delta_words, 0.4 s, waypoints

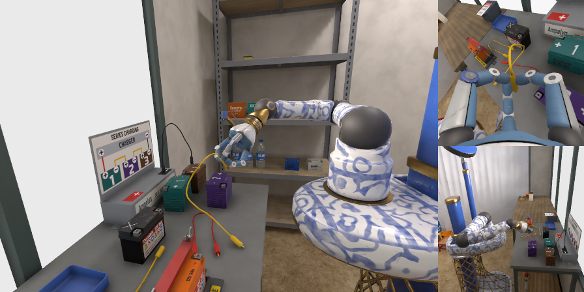R 2 215 627, -61 53 -58, -7 70 71, 6, tips 0 -10 131, 8 12 133, -9 -2 130. Base. Camera 393, -1 26 97, 100 4 0

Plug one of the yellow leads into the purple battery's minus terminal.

R left 12 down 38 away 18 tipaway 1 ccw 4 tipleft 15 close 6t500509494i487486488m514500491 B500500500
